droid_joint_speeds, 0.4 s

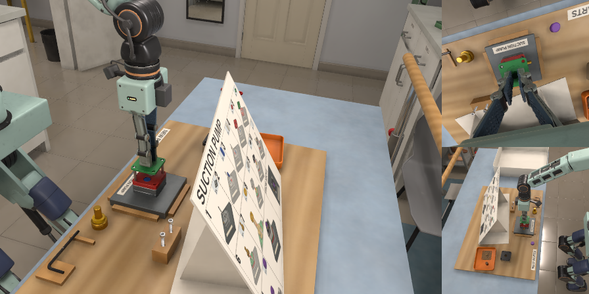R joints 1 18 0 108 0 54 -1, 479 -5 126, 0 1 -100, 0 100 1, 12. Torso joints 280. Base. Camera 778 -587 569, -20 82 -54, 96 27 6

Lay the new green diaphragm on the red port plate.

[0.00, 0.09, 0.00, 0.06, 0.00, -0.15, 0.00, 0.95, 0.000, 0.000, 0.000, 0.000]
